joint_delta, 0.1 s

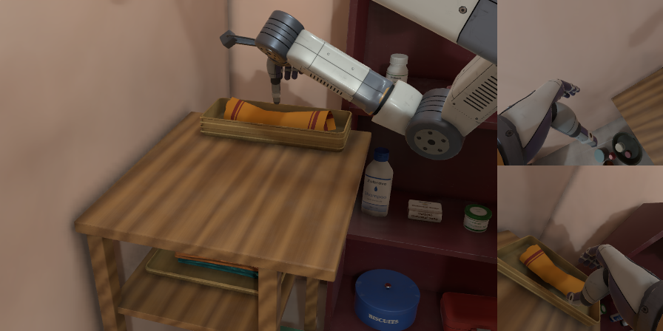R joints 23 25 3 92 -30 -97 65, 541 -550 140, 6 -31 -95, 10 -94 32, 69, tips 15 5 124, 21 88 125, 4 89 125, -12 89 122, -27 91 109. L joints 109 -6 -69 56 62 -98 57, 618 -103 502, 0 0 -100, -100 0 0, 96, tips 15 12 123, 21 -106 124, 4 -106 125, -13 -107 122, -28 -104 102. Torso joints 718. Camera 270 531 538, 27 -84 -47, -95 -30 -1

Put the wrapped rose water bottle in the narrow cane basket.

R499494483542473447482501t500500500i500500500m500500500r500501500l500500500 L500499500498500501499500
